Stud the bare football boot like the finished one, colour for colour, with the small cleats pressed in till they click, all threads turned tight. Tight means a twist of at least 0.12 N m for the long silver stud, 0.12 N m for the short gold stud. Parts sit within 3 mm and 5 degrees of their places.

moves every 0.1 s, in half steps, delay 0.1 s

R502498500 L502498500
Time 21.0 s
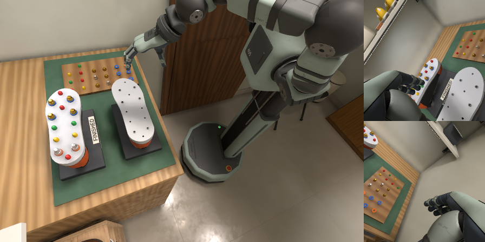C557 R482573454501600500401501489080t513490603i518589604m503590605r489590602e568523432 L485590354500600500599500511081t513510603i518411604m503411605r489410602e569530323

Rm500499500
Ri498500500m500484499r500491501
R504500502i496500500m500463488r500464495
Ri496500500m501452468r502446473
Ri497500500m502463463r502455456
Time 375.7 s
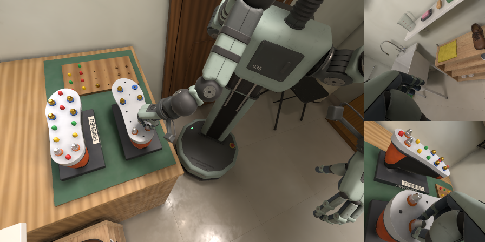C557 R489634327499600500403499525004t511528604i513551605m506538553r492536546e542533359 L586585269501600500537500593081t513510603i518411604m503411605r489410602e653525328

R502498502500454500500t499499500
R502498502500472500500
R500498504t500499499i500499499
Rt500497499i500501499
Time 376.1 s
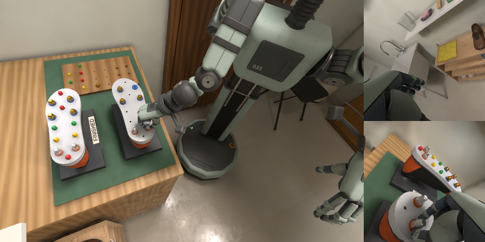C557 R489634327500600500400500503006t510527604i513554605m506538553r492536546e542530362 L586585269501600500537500593081t513510603i518411604m503411605r489410602e653525328

R500496502t501492500i500506500m500499502r500499503
R500482500i500508500m500498504r500498505
R500472500t502495500i500505500m500500505r500498506
R500480502t502499500i500501500m500500505r500498505
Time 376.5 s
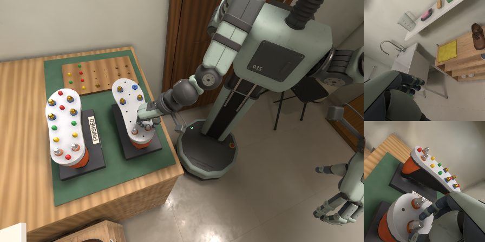C557 R489630326500600500400500503016t511520604i513560605m506536556r492535551e543529364 L586585269501600500537500593081t513510603i518411604m503411605r489410602e653525328

R500492502i500498500m499500505r500499504
Rm499500504r500500503
Rm500500502
Rm500500502
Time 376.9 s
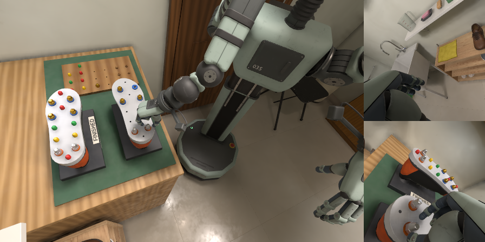C557 R489630326500600500400500503015t512520604i513559605m505537561r492534555e543528364 L586585269501600500537500593081t513510603i518411604m503411605r489410602e653525328

hold
R500490504500498500500
R499474506500496500500
R486466521500494500500
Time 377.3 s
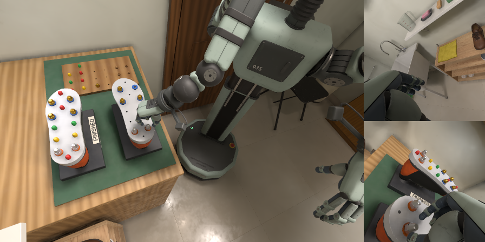C557 R488626327500600501400500501015t512520604i513559605m505536562r492534555e544527366 L586585269501600500537500593081t513510603i518411604m503411605r489410602e653525328

R465472541500488500500
R447484559500484500500
R436494572500480498500
R430498578500478498500
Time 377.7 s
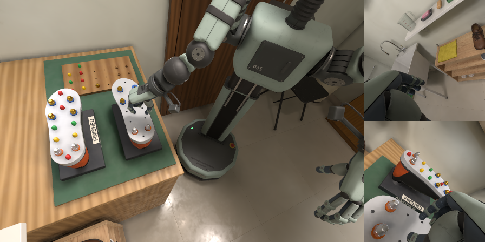C557 R476623340500600501401500488015t512520604i513559605m505536562r492534555e536521375 L586585269500600500537500593081t513510603i518411604m503411605r489410602e653525328

R428500578498476500500
R430500578498476502500
R434498578500478502500
R434498578502478500500e445502559
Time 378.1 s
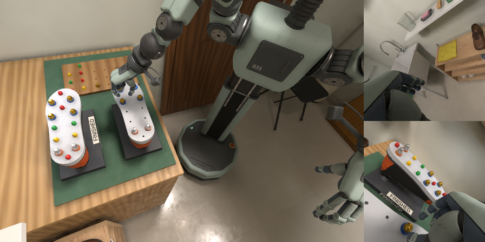C557 R461623357500600500404500471015t512520604i513559605m505536562r492534555e522519390 L586585269501600500537500593081t513510603i518411604m503411605r489410602e653525328

R432500576500476500500e459506538
R432500576500476500500e465512519
R432498576500478500500e463518511
R434502576500478500500e454526506
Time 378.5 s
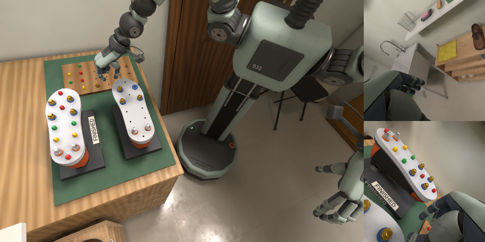C557 R447623372500600500410501457015t512520604i513559605m505536562r492534555e513521396 L586585269501600500537500593081t513510603i518411604m503411605r489410602e653525327

R434510576500476502500e444536503
R438526571500476502500e431546514
R447550563500478500500e422556533
R454568554500478500500
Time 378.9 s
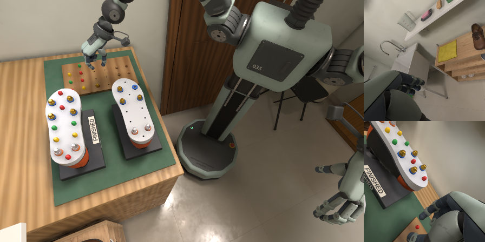C557 R433629387500600501419501441015t512520604i513559605m505536562r492534555e499531401 L586585269501600500537500593081t513510603i518411604m503411605r489410602e653525327

R460578548500478502500
R465584541498478502500
R473588532498478500500
R478584526500480500500
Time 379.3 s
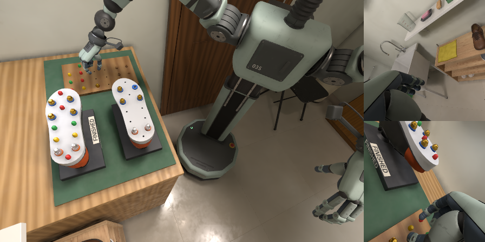C557 R425648397500600501431501428015t512520604i513559605m505536562r492534555e484549411 L586585269501600500537500593081t513510603i518411604m503411605r489410602e653525327

R486574519500482502500
R493558513500486502500e479558536
R499542506500490502500
R502526500
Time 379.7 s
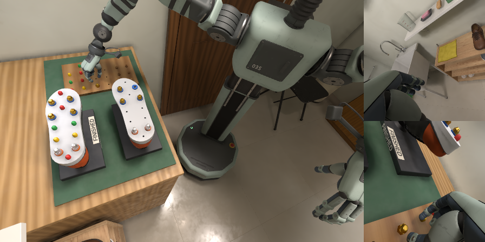C557 R422663400500600501439501420015t512520604i513559605m505536562r492534555e478562418 L586585269501600500537500593081t513510603i518411604m503411605r489410602e653525327

R502518502
R502510500
hold
hold
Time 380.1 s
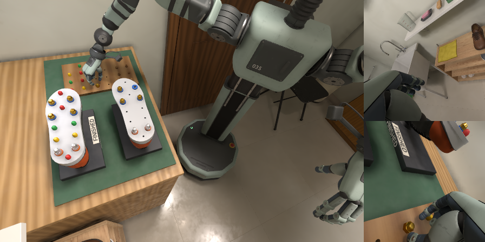C557 R422666400499600501439501420015t512520604i513559605m505536562r492534555e478565419 L586585269501600500537500593081t513510603i518411604m503411605r489410602e653525327

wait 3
R504496500
R504496498
hold
hold
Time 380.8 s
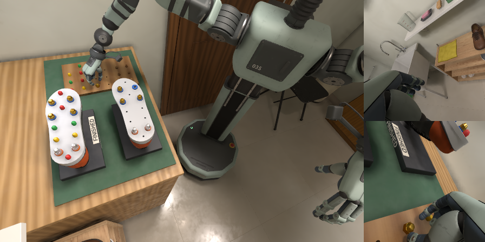C557 R422665399499600501439500420015t512520604i513559605m505536562r492534555e478564419 L586585269501600500537500593081t513510603i518411604m503411605r489410602e653525327

hold
R502506504
R502516504
R502518504
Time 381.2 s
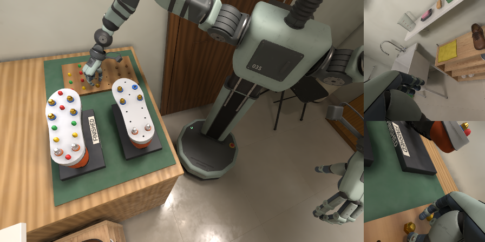C557 R422668399499600501439501420015t512520604i513559605m505536562r492534555e477566419 L586585269501600500537500593081t513510603i518411604m503411605r489410602e653525327

R502516502
R502510502
R504506500
hold
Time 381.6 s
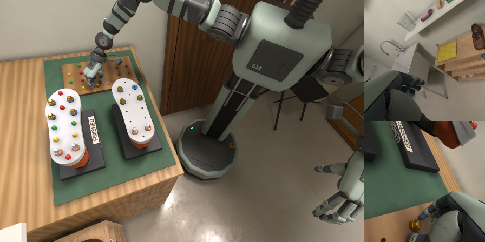C557 R422670400499600501439501420015t512520604i513559605m505536562r492534555e477568420 L586585269501600500537500593081t513510603i518411604m503411605r489410602e653525327

hold
R502498502t500501500i500499500
Rt500504500i500496500
hold
Ri500496500
Rt500503500i500496500
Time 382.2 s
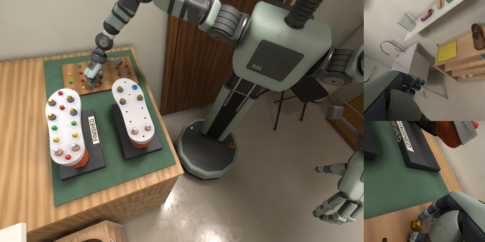C557 R422671400499600501439501420010t512523604i513556605m505536562r492534555e477569420 L586585269501600500537500593081t513510603i518411604m503411605r489410602e653525327

Rt500503500i500496500
Ri500495500
Rt500503500i500495500
Rt500499500i500498499
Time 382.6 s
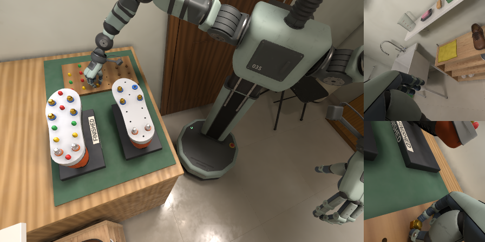C557 R422670400499600501439501420006t513525604i513552606m505536562r492534555e477568420 L586585269501600500537500593081t513510603i518411604m503411605r489410602e653525327

Rt501504499i501495498m500500499r500500499
Rt501508498i502492497m500500497r500500497
Ri501493498
Ri501493498m500500497
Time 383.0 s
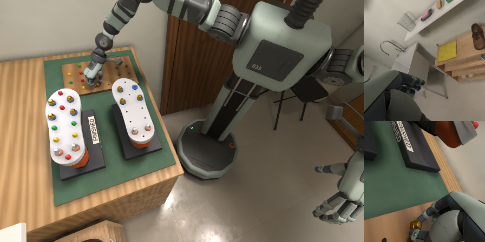C557 R422671400499600501439501420005t513526604i514551605m505537560r492534553e477569420 L586585269501600500537500593081t513510603i518411604m503411605r489410602e653525327

Ri501492498m500500497r500500498
Rr500500498
R504496502m500500497r500500498
R504490502
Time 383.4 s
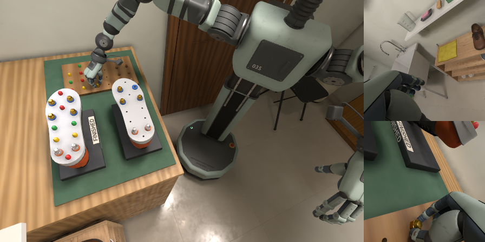C557 R422670400499600501439501420005t513526604i513551605m505537557r492534551e477568420 L586585269501600500537500593081t513510603i518411604m503411605r489410602e653525327

R504480502m500500497r500500498
R504470502500498500500
R504462500500496500500
R506448500500496500500m500501498r500501498
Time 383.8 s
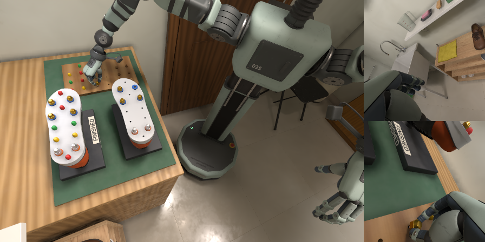C557 R422665400500600501441501420005t513526604i514551605m505537554r492534549e478564419 L586585269501600500537500593081t513510603i518411604m503411605r489410602e653525327

R510434497500494500500
R519418490500492500500
R529408486500492500500
R539406481500492500500r499501499
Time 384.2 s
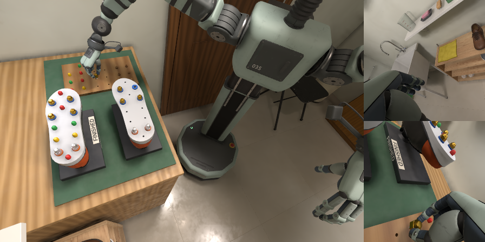C557 R426648397499600501445501417005t513526604i514551605m505538553r492535547e483551414 L585585269501600500537500593081t513510603i518411604m503411605r489410602e653525327

R546408478500492500500
R552412476500492500500
R556418473500492498500e551440460
R561428467500492498500e552446453
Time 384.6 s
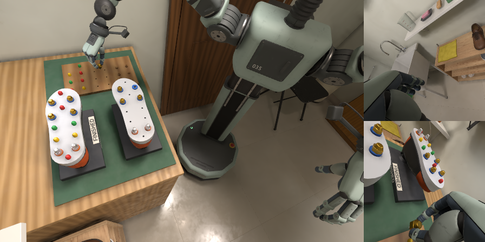C557 R436629391499600501450500414005t513526604i514551605m505538553r491536546e494535406 L586585269501600500537500593081t513510603i518411604m503411605r489410602e653525327

R569440462500492500500e558450455
R579460455500492500500
R588480452500492498500
R590492450500492500500
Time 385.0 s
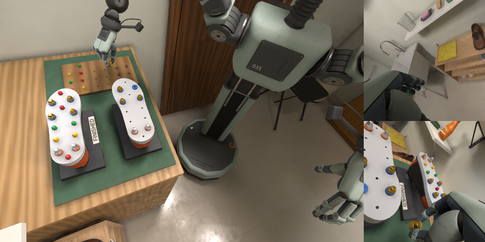C557 R453620381499600501455501411005t513526604i514551605m505538553r491536546e507525396 L586585269501600500537500593081t513510603i518411604m503411605r489410602e653525327

R588500452498492500500
R575510460500492498500
R560520469500492498500
R535528483500494500500
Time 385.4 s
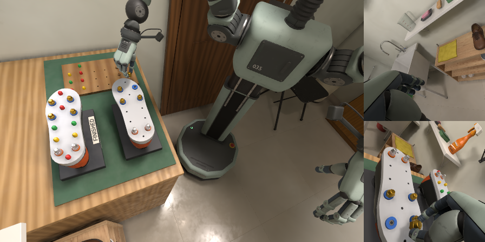C557 R469622372500600501460501408005t513526604i514551605m505538553r491536546e515522389 L586585269501600500537500593081t513510603i518411604m503411605r489410602e652525327

R513528493498494500500
R504522500
R500516502500498500500
hold
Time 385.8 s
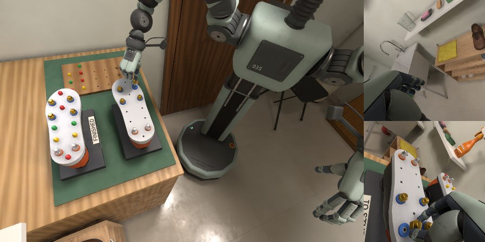C557 R471628371500600500463500407005t513526604i514551605m505538553r491536546e512525388 L585585269501600500537500593081t513510603i518411604m503411605r489410602e653525327

R504500502
hold
hold
hold
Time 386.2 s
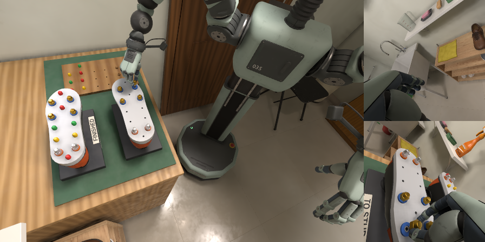C557 R471628371500600501463500407005t513526604i514551605m505538553r491536546e512525388 L586585269501600500537500593081t513510603i518411604m503411605r489410602e653525327

hold
R500498502
hold
R502500502
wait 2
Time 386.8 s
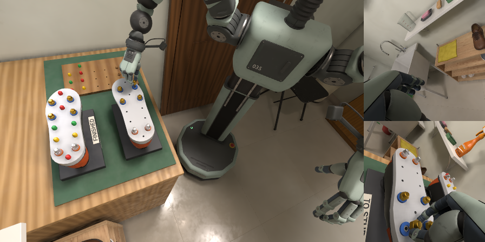C557 R471628371500600501463500407005t513526604i514551605m505538553r491536546e511525388 L586585269501600500537500593081t513510603i518411604m503411605r489410602e653525327

R502498502
R502500502
R504502502
R504506502
R502508502
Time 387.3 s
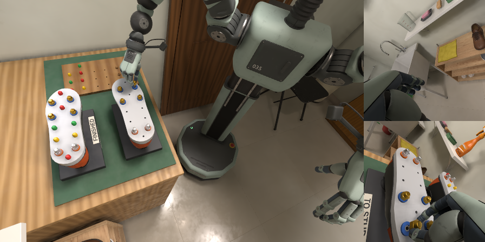C557 R471629371500600501463500407005t513526604i514551605m505538553r491536546e511526388 L586585269501600500537500593081t513510603i518411604m503411605r489410602e653525327

R502508502
R502508502
R502506502
hold
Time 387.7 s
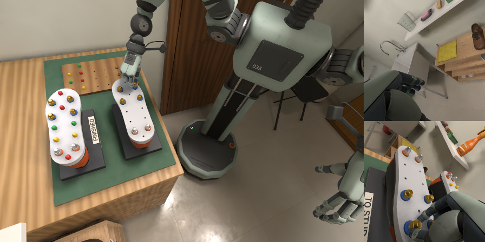C557 R471631371500600501463500407005t513526604i514551605m505538553r491536546e509527388 L586585269501600500537500593081t513510603i518411604m503411605r489410602e653525327

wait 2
R504500502t502510497i501491497
R504502502t502511497i501490497
R504504504t502512496
Ri501489497
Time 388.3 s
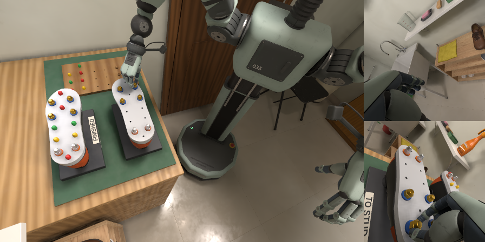C557 R471631371500600501463500407005t513527604i513551605m505538553r491536546e509527388 L586585269501600500537500593081t513510603i518411604m503411605r489410602e653525327

Rt501511497i502488496
R504500502500508500500
R504502502500546500500
R504502502502584500500e566500422
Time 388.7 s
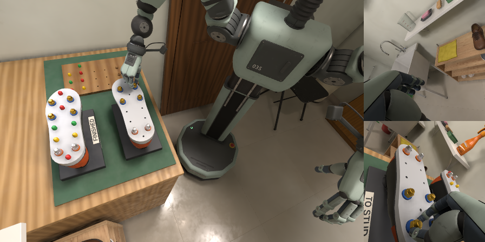C557 R471632371500600500449500414004t513527604i513551606m505538553r491536546e511526385 L585585269501600500537500593081t513510603i518411604m503411605r489410602e653525327

R504502502502592500500
R504502502500586502500
R504502502500582500500
R504502502500582500500e608542419
